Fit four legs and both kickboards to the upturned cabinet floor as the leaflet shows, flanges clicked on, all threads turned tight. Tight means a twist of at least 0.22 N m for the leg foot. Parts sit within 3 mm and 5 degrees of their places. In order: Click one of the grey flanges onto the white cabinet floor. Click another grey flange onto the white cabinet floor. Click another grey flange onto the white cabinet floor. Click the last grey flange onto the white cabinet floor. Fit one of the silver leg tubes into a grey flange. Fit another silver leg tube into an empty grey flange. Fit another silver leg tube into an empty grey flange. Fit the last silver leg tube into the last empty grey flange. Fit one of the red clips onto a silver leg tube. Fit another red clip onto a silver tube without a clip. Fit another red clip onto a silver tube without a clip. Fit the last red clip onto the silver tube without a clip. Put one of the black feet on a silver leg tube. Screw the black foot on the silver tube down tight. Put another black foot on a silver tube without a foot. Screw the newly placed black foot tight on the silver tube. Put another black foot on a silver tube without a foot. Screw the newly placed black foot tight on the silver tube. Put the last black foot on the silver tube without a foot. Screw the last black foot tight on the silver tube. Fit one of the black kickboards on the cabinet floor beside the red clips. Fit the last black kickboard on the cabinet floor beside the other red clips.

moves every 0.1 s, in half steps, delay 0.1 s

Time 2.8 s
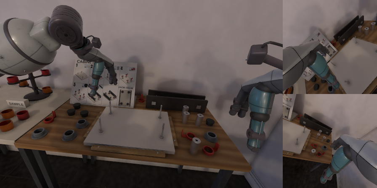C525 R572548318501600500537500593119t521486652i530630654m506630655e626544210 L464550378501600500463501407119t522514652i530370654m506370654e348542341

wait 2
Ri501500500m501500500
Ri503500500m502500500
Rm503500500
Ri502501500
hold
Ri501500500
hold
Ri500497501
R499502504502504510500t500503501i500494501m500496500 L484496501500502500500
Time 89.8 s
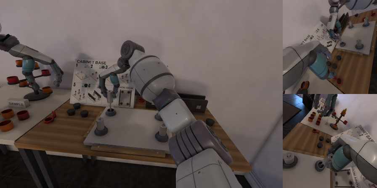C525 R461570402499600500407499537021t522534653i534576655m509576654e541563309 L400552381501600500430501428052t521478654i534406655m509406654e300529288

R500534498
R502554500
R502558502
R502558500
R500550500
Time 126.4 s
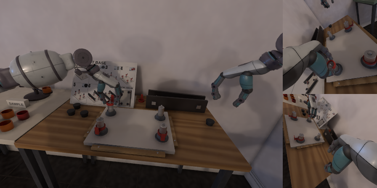C525 R591552367500600500441500581052t522522653i534594654m509595654e617543244 L463582402500600502401501483033t521471653i534417654m509417655e346551338

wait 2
L500516500
L500530500
L500542500
L500542502
L500536500
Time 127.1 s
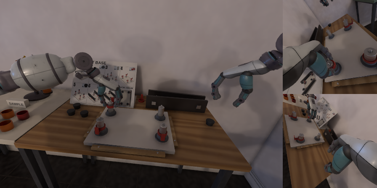C525 R591552367500600500441500581052t522522653i534594654m509595654e617543244 L463586402500600502401501483033t521471653i534417654m509417655e345553337

L500526500
hold
hold
hold
hold
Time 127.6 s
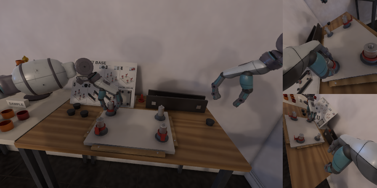C525 R591552366500600500441500581052t522522653i534594654m509595654e617543244 L463592402501600502401501483033t521471653i534417654m509417655e345555337

L500502500
L500500500t501482496i498509498m500508497e500490502
Lt500494499i499503499m500503499e500492502
L500500502t500501500i501500500m500499500
Li501500500
Li500499500m500499500
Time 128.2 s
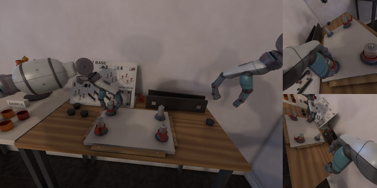C525 R591552366500600500441500581052t522522653i534594654m509595654e617543244 L463592402500600502401501483037t521473653i534416655m509416655e345554337

L500500500t500500499m500499500
Lt500502500i499497500m500497500
Lt500504500i500494500m500494500
Li500495500
Lt500501500
Lt500499500
hold
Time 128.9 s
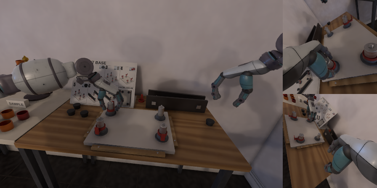C525 R591552367500600500441500581052t522522653i534594654m509595654e617543244 L463592402500600502401501483046t521476653i534409655m509409655e345554337

hold
R485498519500504500500 L500474500
R466496538500510502500 L500446500
R443500560498516502500 L496414499500498500500
R431504574498522502500t500498500i500502500m500502500e471492559 L483404495500494500500e494460503
R419510586500524502500t500494500i500506500m500506500e464490569 L453404483500486500500e463454482
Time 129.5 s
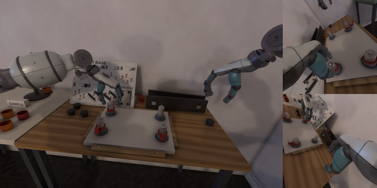C525 R584552375499600499448500585052t522522653i534594654m509595654e615542250 L463580402500600502402501482046t521475653i534409655m509409655e346551338

R415510589500526502500t500492500i500508500m500508500e459492571 L420418470500478500500t500502500i500498500m500498500
R413514589500526502500e453496574 L397436462498472500500t500503500i500497500m500497500
R411514591500526502500e449498573 L388446461498468500500
R413518591500526502500e443498576 L386458460498468500500
R416522593502526502500e439496577 L386462460498468500500
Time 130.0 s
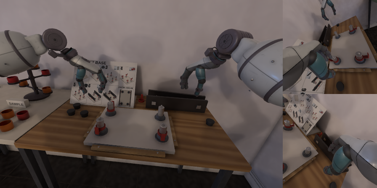C525 R562555397496600498468501595068t521514653i534602654m509603654e604540269 L441561394500600502408501461051t521478653i534406655m509406655e329541327

R415522591502526502500e435492575 L384464460498468500500
R413524591502526502500 L384466460498466500500
R413524589502526502500 L386472460498466500500
R415528591502526502500 L393476463498468500500
R417530590502526502500e412494569 L408486468498474500500
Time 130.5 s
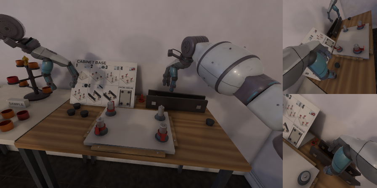C525 R541561420493600499490500599069t521514653i534602654m509603654e586539288 L412553384500600501423501436052t521478653i534406655m509406655e308533303

R417536590502526502500e404494568 L431492475500482500500
R417538588502526502500e397494565 L461498486500490500500
R417544588502524502500e387496563
R419550588502524502500e376500558 L498502502
R424560583502524500500e367500554
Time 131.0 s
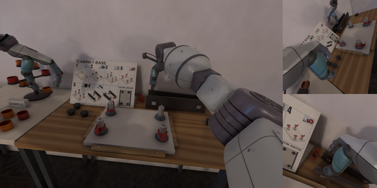C525 R521570442490600500511501599069t521514653i534602654m509603654e560538306 L400552380500600501431501428052t521478653i534406655m509406655e300529288

R436572565502520500500e383502541
R451578548504514499500e411500526
R476570526504508499500e454504514
R494556511e485512505
R503532504
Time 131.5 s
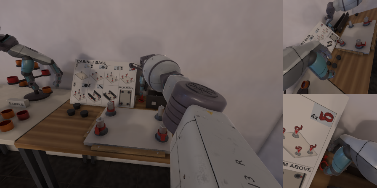C525 R508587455490599502524500597069t521514653i534602654m509603654e533537315 L400552380500600501431501428052t521478653i534406655m509406655e300530288

hold
R500500500
hold
hold
R500508500500508500500
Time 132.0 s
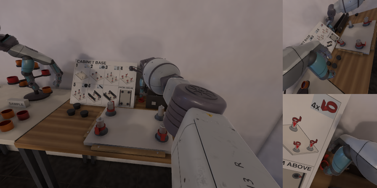C525 R508589455490599503524499597069t521514653i534602654m509603654e534539315 L400552380500600501431501428052t521478653i534406655m509406655e300529288

R498516498500518500500
R495530497500522500500
R495538497500522498500
R497544496498514498500
R498544498
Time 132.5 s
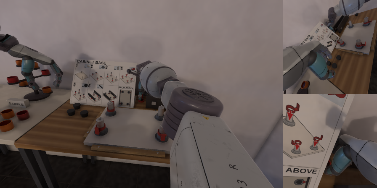C525 R508595454491599505538499593069t521514653i534602654m509603654e533541315 L400552380500600501431501428052t521478653i534406655m509406655e300529288

R500536500
R500526500
R500520500
hold
R500518500m500501502
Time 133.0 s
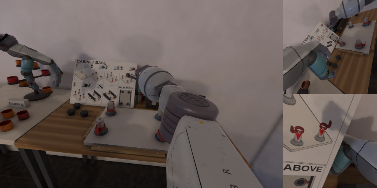C525 R508600454492600505539498592068t521514653i534602654m509602653e531544315 L400551379500600501431501428052t521478653i534406655m509406655e300529288

hold
Rm500502503
R500516500t500506501i500496501m500498502
R500514500t500509500i500493500m500494501
R500512500t500505500i500490500m500491501
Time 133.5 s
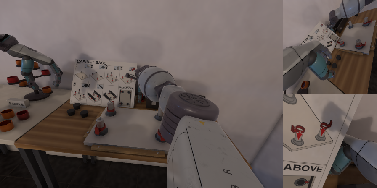C525 R508600455492600506539497592064t522516653i534600655m510601654e532544315 L400552379500600501431501428052t521478653i534406655m509406655e300529288

Rt500499500i500499500m499500501
Rt501508499i499497500m499497500
Rt501519498i499493499m499494499
Rt502524496i499489498m499490498
Rt502521497i499487498m499490499
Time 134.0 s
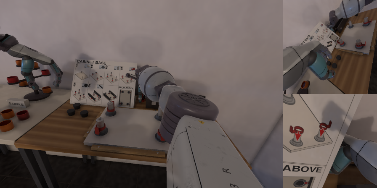C525 R508600455492600506538498592057t521521653i534600655m509598653e532544315 L400552380500600501431501428052t521478653i534406655m509406655e300530288

Rt503522497i498482498m500493500
R500506500t503522496i498480497
R500484500t503522496i498479498
R500456500
R500418502t504521496i498480497m500497499e506452499
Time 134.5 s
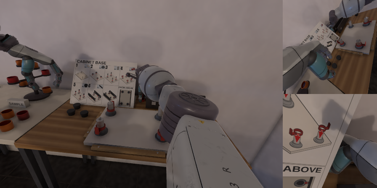C525 R508599454491600504539499592051t520523653i535601655m509588653e532544315 L400552380500600501431501428052t521478653i534406655m509406655e300530288

R500396498e508440499
R505386491e517438495
R511396480500498500500
R525428455500496500500
R537464429500494502500
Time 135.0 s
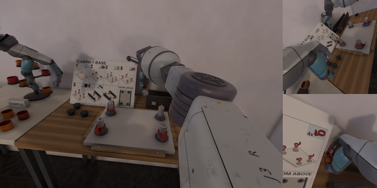C525 R509574452491600505538499592050t520523653i535601655m509586652e536531314 L400552380500600501431501428052t521478653i534406655m509406655e300529288

R548486407498494502500
R552492394498492502500e641504435
R551494388498492500500e634500426
R551496387498490500500e623502421
R551500387496490503500t505521496e611506421
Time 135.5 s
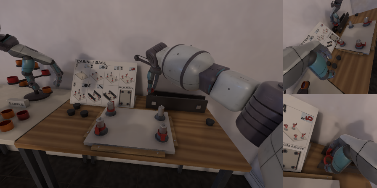C525 R521570428492599506533497594050t520523653i535601655m509586652e570530300 L400552380500600501431501428052t521478653i534406655m509406655e300529288

R553502388496490503500e604508416
R552508392496492503500e592510416
R545512402496492501500
R533522428
R516538463
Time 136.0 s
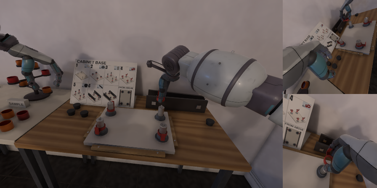C525 R533572401491599505526498597050t521523653i535601655m509586652e595532279 L400552380500600501431501428052t521478653i534406655m509406655e300529288

R503538491
R498524502
hold
Rt505521496i497480497
hold
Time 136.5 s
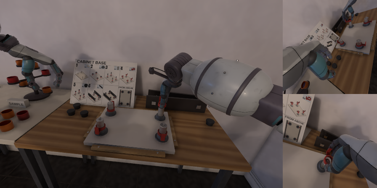C525 R534577399490599503525500597050t521523653i535601655m509586652e598536276 L400552380500600501431501428052t521478653i534406655m509406655e300529288

hold
R498502498503510495500
R497500496508520489500
R495498495512524484500e492486511
R495498497510522486500
